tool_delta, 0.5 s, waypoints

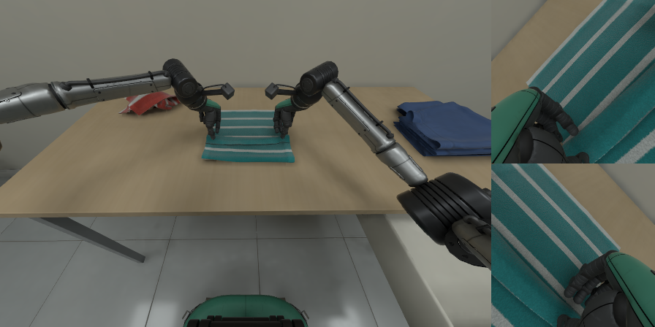R 121 353 455, -1 99 -12, -24 12 96, 21, tips 15 29 125, 21 65 125, 4 65 125, -13 65 122, -28 67 109. L -105 352 451, 0 99 -13, -22 -12 -97, 12, tips 15 -28 124, 15 -66 125, 7 -43 74, -10 -41 64, -21 -39 59. Base. Head 0 35. Camera 1197, 0 75 66, 100 0 0

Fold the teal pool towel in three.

R500499497489497501512t500495500i500504500m500504500r500504500l500504500 L501501496512498498511t500506500i500493500m500500500r500501502l500500500 B500500500
